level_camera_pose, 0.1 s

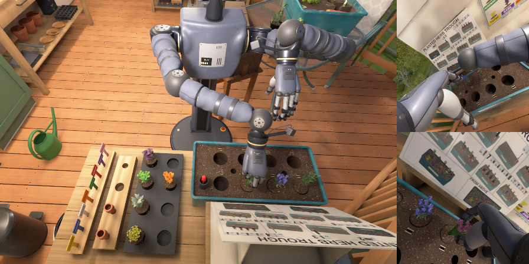R 224 685 290, 1 100 1, -4 1 -100, 26, tips 15 24 124, 23 64 125, 6 67 125, -10 43 56, -22 42 51. L 273 508 479, 0 100 0, -5 0 100, 96, tips 15 12 123, 21 -106 124, 4 -106 125, -13 -107 122, -28 -104 102. Base. Camera 1699, 3 82 57, 100 -4 0
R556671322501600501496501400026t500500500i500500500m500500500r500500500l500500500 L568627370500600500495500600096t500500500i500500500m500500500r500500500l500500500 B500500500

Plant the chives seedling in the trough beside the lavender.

R556672322501600501496501400029t500498500i500502500m500502500
